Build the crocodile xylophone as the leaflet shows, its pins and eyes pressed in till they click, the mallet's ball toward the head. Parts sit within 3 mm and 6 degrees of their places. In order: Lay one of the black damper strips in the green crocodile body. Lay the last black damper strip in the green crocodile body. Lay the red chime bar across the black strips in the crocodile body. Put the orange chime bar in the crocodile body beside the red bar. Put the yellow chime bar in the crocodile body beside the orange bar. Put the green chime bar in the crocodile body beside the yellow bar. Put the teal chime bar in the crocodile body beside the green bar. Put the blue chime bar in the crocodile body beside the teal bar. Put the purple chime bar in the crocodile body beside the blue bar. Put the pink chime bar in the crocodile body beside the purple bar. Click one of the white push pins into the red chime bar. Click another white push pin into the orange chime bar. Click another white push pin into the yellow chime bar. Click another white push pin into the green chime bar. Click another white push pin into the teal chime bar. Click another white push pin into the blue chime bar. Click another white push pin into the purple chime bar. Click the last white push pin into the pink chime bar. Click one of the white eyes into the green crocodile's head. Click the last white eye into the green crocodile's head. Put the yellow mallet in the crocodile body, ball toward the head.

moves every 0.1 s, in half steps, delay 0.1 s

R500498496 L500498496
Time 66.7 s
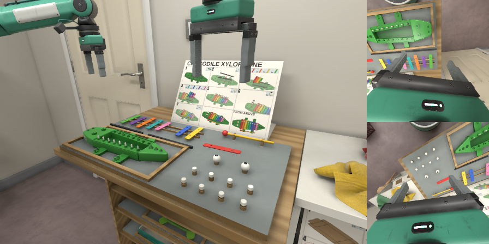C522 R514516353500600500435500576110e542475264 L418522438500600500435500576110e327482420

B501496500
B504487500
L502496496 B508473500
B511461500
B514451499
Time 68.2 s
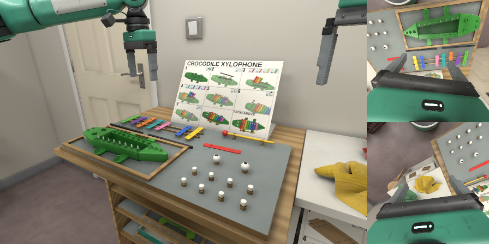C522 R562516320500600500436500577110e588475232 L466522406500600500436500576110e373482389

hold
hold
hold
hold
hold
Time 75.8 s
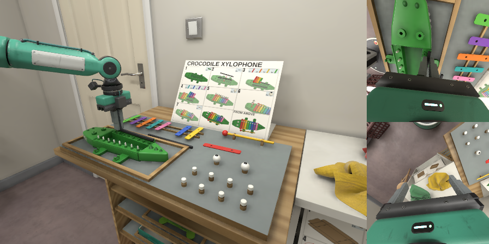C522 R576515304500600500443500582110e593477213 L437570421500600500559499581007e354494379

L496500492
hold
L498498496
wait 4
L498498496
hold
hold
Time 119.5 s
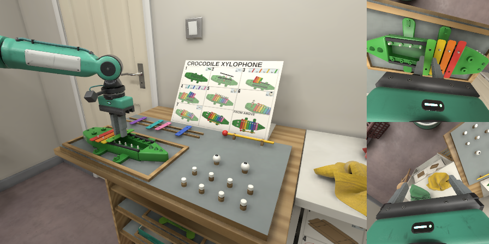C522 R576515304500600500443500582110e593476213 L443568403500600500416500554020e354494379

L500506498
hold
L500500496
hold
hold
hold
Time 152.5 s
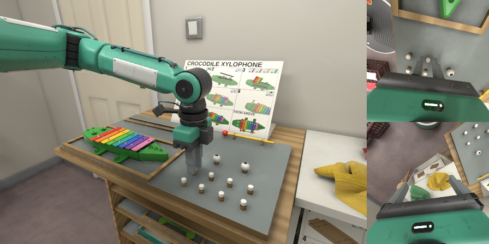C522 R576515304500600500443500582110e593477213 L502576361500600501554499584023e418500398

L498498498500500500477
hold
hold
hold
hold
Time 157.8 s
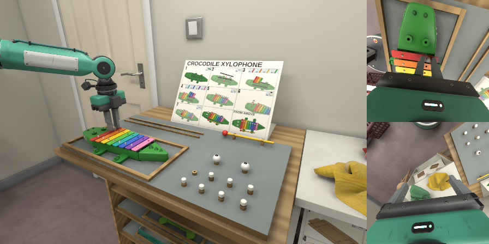C522 R576515304500600500443500582110e593477213 L432569420501600500554499584018e350495376

L521476475
L540486453
L560494432
L571496420
L579498413
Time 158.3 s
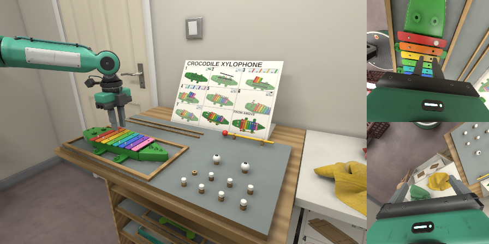C522 R576515304500600500443500582110e593477213 L442565410501600501554499584023e353495378

Re500502502 L579498411e557498538
L577498413e561498540
L575496415e571496544
L577500413
L577498413
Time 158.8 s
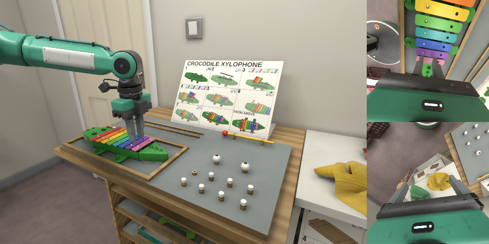C522 R576515304500600500443500582110e593477213 L462565387500600501554499584023e367495387

L577498411
L577498413
L577498413e615500530
L577500413e619496526
L573504418
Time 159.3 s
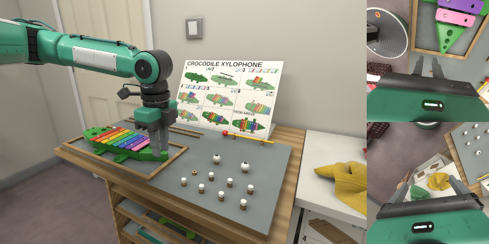C522 R576515304500600500443500582110e593477213 L482565364500600501554499584023e393495396

L566510426
L546518448
L525526469
L508518488
L500508496
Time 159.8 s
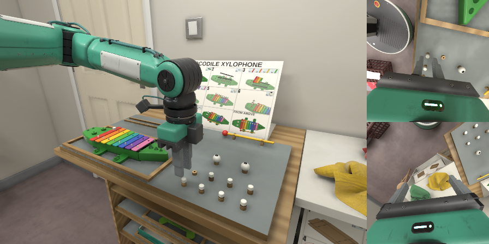C522 R576515304500600500443500582110e592477213 L495570350500600501554499584023e416497399

hold
L500498498
L500498498
L500506500
L498516500
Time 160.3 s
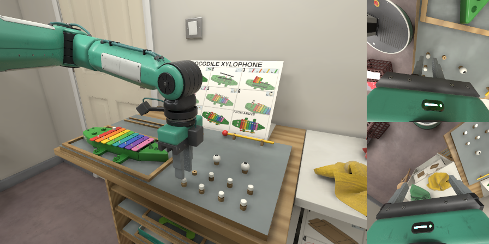C522 R576515304500600500443500582110e592477213 L495571350500600501554499584023e417498399

L498520500
L498520498
L498514498
L498508498
hold
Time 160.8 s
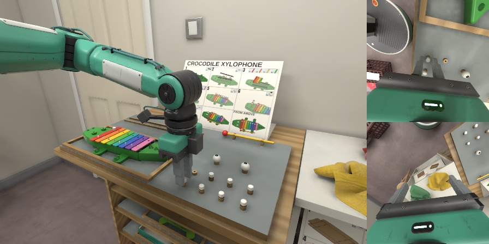C522 R576515304500600500443500582110e592477213 L495575350500600501554499584023e417501398

L500500498
L500498498500500500477
hold
hold
hold
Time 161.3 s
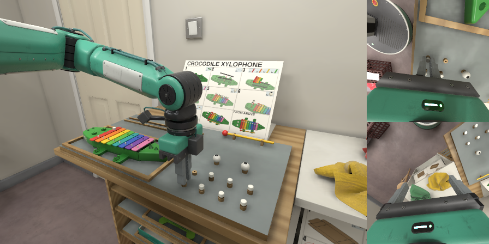C522 R576515304500600500443500582110e593477213 L495576350500600501554499584010e417501398

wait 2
L498484498
L496468500
L488448512
Re500502506 L475438527e458466501
L454446550e426466498
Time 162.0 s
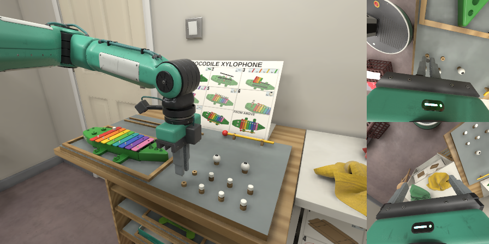C522 R576515304500600500443500582110e593477213 L494568352501600501554499584010e415498399

L436466566
L427484578
L427494582
L425498583
L427498578
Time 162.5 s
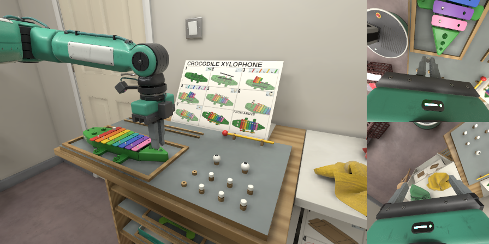C522 R576515304500600500443500582110e593477213 L477562372501600500554499584010e389494396

L427498578
L427498580
L425498581
L427498580
L427498580
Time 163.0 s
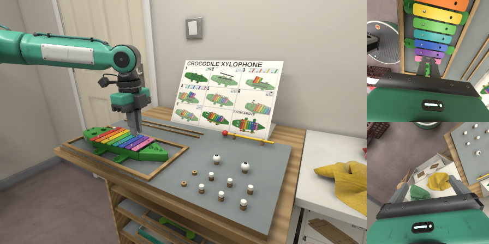C522 R576515304500600500443500582110e593477213 L457562394501600500554500584010e366495387

L427498580
L430500574
L436502566
L452508550
L471514531
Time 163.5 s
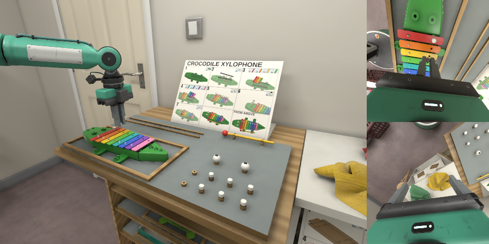C522 R576515304500600500443500582110e593477213 L440563414501600500554500584010e354495379

L488510514
hold
L500498496
hold
hold
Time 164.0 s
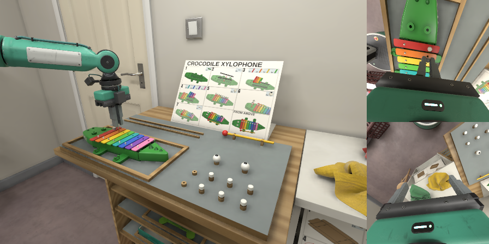C522 R576515304500600500443500582110e593477213 L437565417501600500554499584010e352495378

L500500498
L502504496
L502506496
L500508496
L500508498
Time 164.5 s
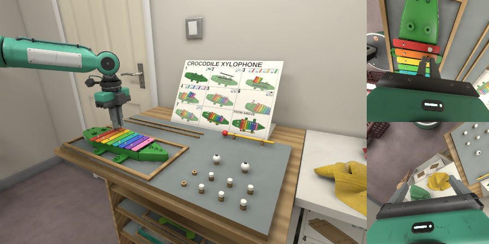C522 R576515304500600500443500582110e593477213 L437566417501600500554499584010e353495378

L500508498
L500508498
L500510498
L500512498
L498514496
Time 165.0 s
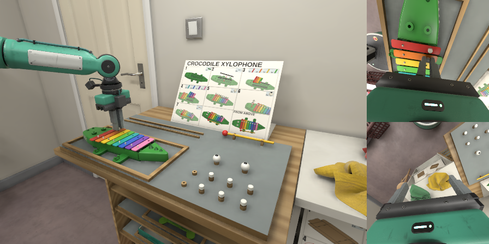C522 R576515304500600500443500582110e593477213 L437568417501600500554499584010e353495378

L498516496
L498518496
hold
L498510496
hold
hold
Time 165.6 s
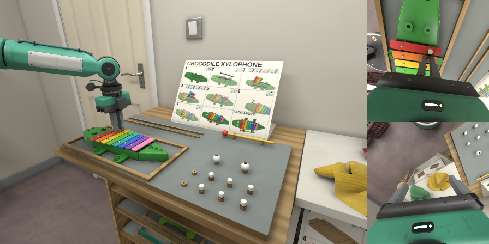C522 R576515304500600500443500582110e593477213 L437570417501600501554499584010e353495378

L498504496
L498500496498500500510
L498498496498500500508
hold
hold
L500494496
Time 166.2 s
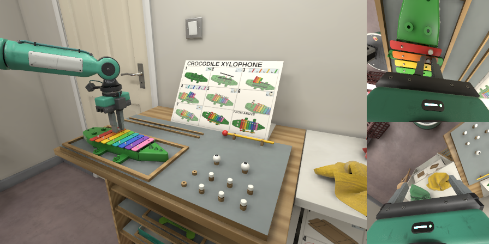C522 R576515304500600500443500582110e593477213 L437570417501600500554500584018e353495378

L502484496
L508472494500500500505
L527474477
L551484456
L572492438
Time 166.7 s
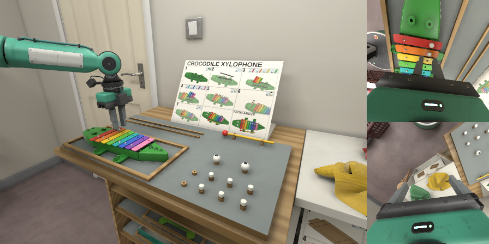C522 R576515304500600500443500582110e593477213 L441565414501600500554500584023e354495379

Re500502502 L586496429e559496540
L590498425e567494544
L592496425e577494543
L591500423e588498545
L590498425500500500500e593498541
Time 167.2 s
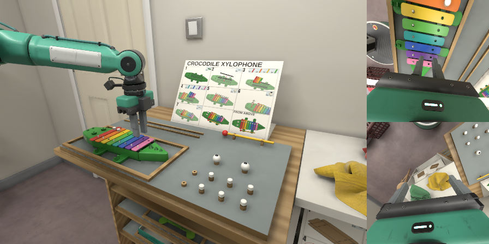C522 R576515304500600500443500582110e593478213 L463565395500600500554500584023e369495388

L589498423e599500537
L589498423e605500533
L591498423e611498528
L590498425
L592498425
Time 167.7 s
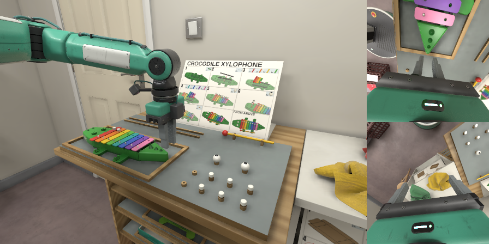C522 R576515304500600500443500582110e593478213 L487565375500600500554500584023e395494397

L592500425
L588502427
L578510435e606508494
L555520454e580508491
L531526471
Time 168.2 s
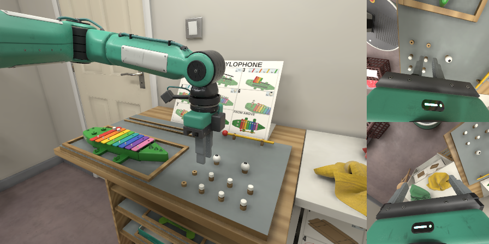C522 R576515304500600500443500582110e593477213 L510567357500600500554500584023e425496398

L510520488
hold
hold
hold
hold
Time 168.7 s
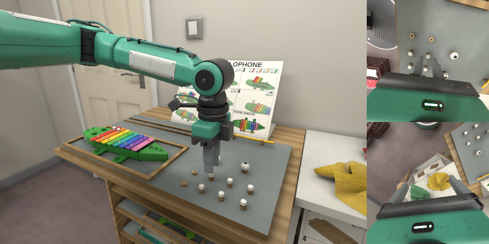C522 R576515304500600500443500582110e593477213 L512570354500600500554500584023e431497397

hold
hold
L498500500
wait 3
L498506498
L498516500
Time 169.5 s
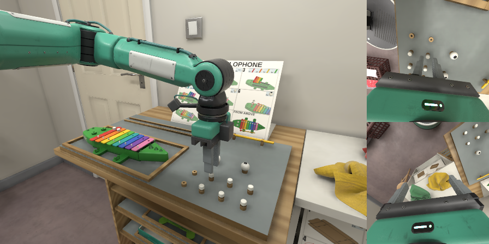C522 R576515304500600500443500582110e593477213 L512571355500600500554500584023e430497397

L500520500
L500518498
L498514498
L498508498
hold
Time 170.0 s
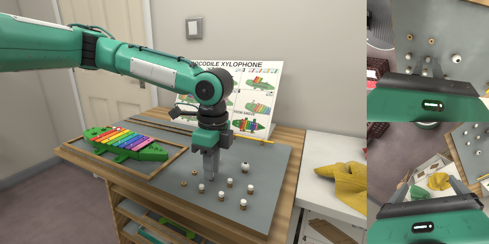C522 R576515304500600500443500582110e593477213 L512575355500600500554500584023e431500397

hold
L500500500500500500477
hold
L498498498
hold
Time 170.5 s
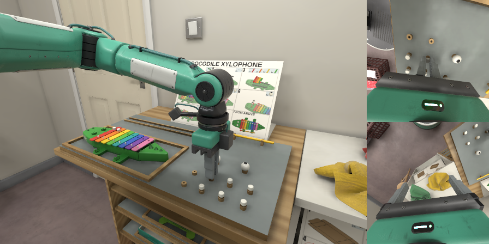C522 R576515304500600500443500582110e593477213 L512576355500600500554500584010e431500397

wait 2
L500482498
L496466502
L482448513
L465438525
L443448542
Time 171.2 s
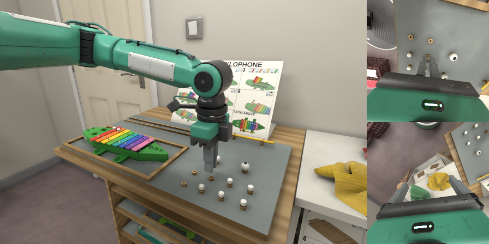C522 R576515304500600500443500582110e593477213 L511570356500600500554500584010e428497397

L424468559e406480505
L412486569e394488500
L410494571e392496494
L412498569e396504487
L412498571e397502481
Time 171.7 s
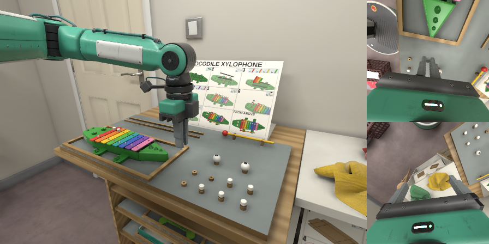C522 R576515304500600500443500582110e593477213 L492562372500600500554500584010e403493398

L410498571e401502477
L412498569502500500500e407502471
L410498569e411504469
L412498569e421504467
L412498569e429504466
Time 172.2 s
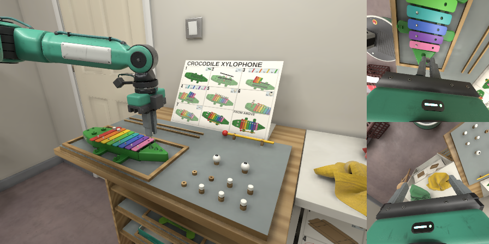C522 R576515304500600500443500582110e593477213 L469562391501600500554499584010e375494391

L412498569e435502464
L416498565
L422502561
L443510544
L467514525
